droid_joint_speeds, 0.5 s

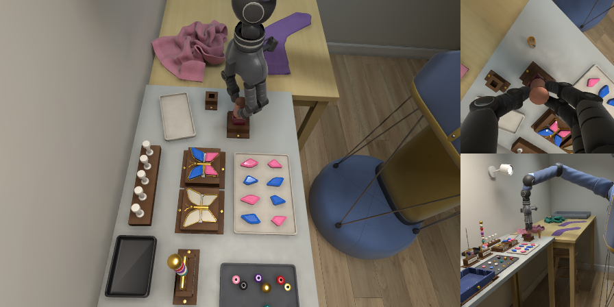R joints 117 30 -112 107 -75 20 51, 734 -108 101, 0 1 -100, -43 90 1, 23, tips 0 -23 176, 15 23 178, -15 22 177. Torso joints 543. Camera 873 327 637, -14 -47 -87, -98 18 6

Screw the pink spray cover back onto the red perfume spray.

[-0.09, 0.04, 0.14, 0.02, -0.11, -0.08, 1.79, 0.95, 0.000, 0.000, 0.000, 0.000, 0.000, 0.000, 0.000, 0.000, 0.000, 0.001]
